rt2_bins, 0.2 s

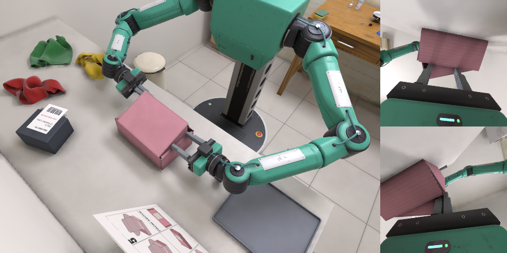R 591 -99 91, 1 99 -13, -96 5 29, 2. L 659 116 88, -6 -99 -16, 100 -6 0, 56. Base. Camera 1008 375 737, -51 -34 -79, -63 78 6

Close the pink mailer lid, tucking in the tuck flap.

0 128 128 128 128 127 128 219 128 128 127 128 128 128 124 128 128 128
